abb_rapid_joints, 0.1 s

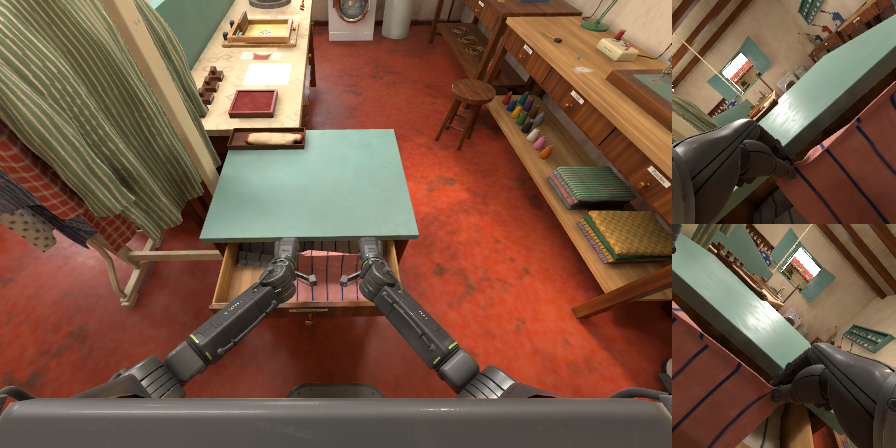R joints 6 11 -37 82 -37 -38 61, 521 -82 803, 37 0 -93, 93 2 37, 0, tips 13 34 106, 22 41 105, 7 43 107, -9 36 47, -18 35 43. L joints 9 21 -44 85 -34 -41 71, 520 124 803, 37 1 -93, -93 -1 -37, 0, tips 11 -34 106, 20 -44 106, 5 -45 107, -9 -36 47, -18 -35 43. Torso joints 845. Base. Head 0 54. Camera 125 0 1505, 58 0 -81, 0 -100 0
T_ROB_R: MoveAbsJ [6.3,10.9,-36.7,82.4,-37.0,-38.3,61.4], vmax, fine, tool0;
T_ROB_R: g_MoveTo 0.0;
T_ROB_R: Set_thumb [12.9,33.6,106.0];
T_ROB_R: Set_index [22.2,40.8,105.1];
T_ROB_R: Set_middle [7.4,43.4,107.4];
T_ROB_R: Set_ring [-8.8,35.8,46.8];
T_ROB_R: Set_little [-18.4,35.0,42.8];
T_ROB_L: MoveAbsJ [9.4,20.7,-43.8,84.8,-34.3,-41.5,71.2], vmax, fine, tool0;
T_ROB_L: g_MoveTo 0.0;
T_ROB_L: Set_thumb [11.4,-33.5,105.7];
T_ROB_L: Set_index [20.0,-44.1,106.1];
T_ROB_L: Set_middle [5.1,-44.6,106.7];
T_ROB_L: Set_ring [-8.9,-35.8,46.8];
T_ROB_L: Set_little [-18.5,-35.3,42.5];
Set_torso [844.6];
Set_base [0.0,0.0,0.0];
Set_head [0.0,54.5];

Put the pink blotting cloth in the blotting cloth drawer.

T_ROB_R: MoveAbsJ [6.6,10.2,-36.8,79.6,-36.9,-37.3,61.9], vmax, fine, tool0;
T_ROB_R: Set_thumb [14.2,57.6,96.9];
T_ROB_R: Set_index [17.2,31.6,101.0];
T_ROB_R: Set_middle [3.8,30.9,100.8];
T_ROB_R: Set_ring [-9.0,36.0,46.6];
T_ROB_R: Set_little [-17.8,34.2,43.4];
T_ROB_L: MoveAbsJ [9.7,20.2,-44.3,82.1,-33.6,-39.7,71.8], vmax, fine, tool0;
T_ROB_L: g_MoveTo 0.2;
T_ROB_L: Set_thumb [14.3,-57.5,98.0];
T_ROB_L: Set_index [17.5,-32.4,101.5];
T_ROB_L: Set_middle [4.8,-33.8,100.4];
T_ROB_L: Set_ring [-9.1,-36.0,46.5];
T_ROB_L: Set_little [-17.9,-34.5,43.1];
Set_base [0.1,0.0,0.0];
Set_head [0.1,54.4];
